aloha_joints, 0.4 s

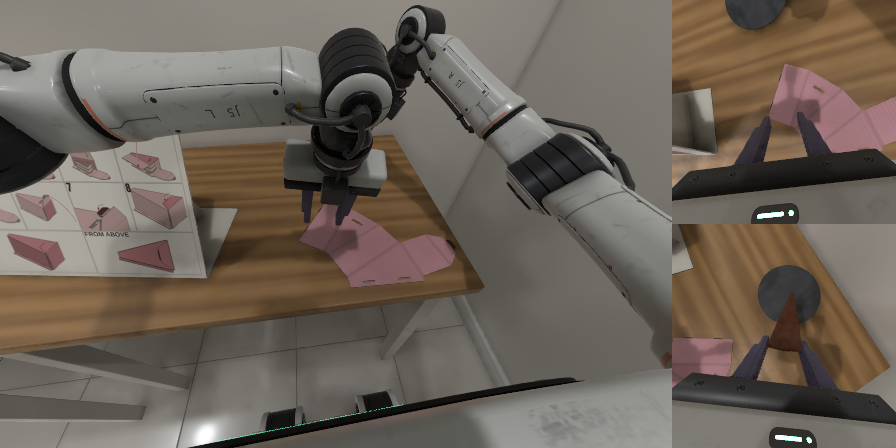R joints 80 20 -51 56 -110 90 -22, 672 -135 95, 26 33 -91, 77 -64 0, 56. L joints 102 3 -89 95 -95 98 82, 443 -32 89, 30 11 -95, -11 -98 -15, 49. Torso joints 235. Base. Head -9 49. Camera 149 -12 401, 65 -10 -75, -15 -99 0
[1.780, 0.060, -1.546, 1.658, -1.665, 1.711, 1.440, 0.38, 1.401, 0.342, -0.882, 0.980, -1.922, 1.576, -0.376, 0.44, 0.235, 0.000, 0.000, 0.000, -0.149, 0.849]

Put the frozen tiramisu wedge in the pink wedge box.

[1.778, 0.062, -1.547, 1.656, -1.667, 1.708, 1.436, 0.38, 1.401, 0.338, -0.882, 0.969, -1.922, 1.572, -0.382, 0.38, 0.235, -0.084, 0.006, -0.149, -0.147, 0.848]
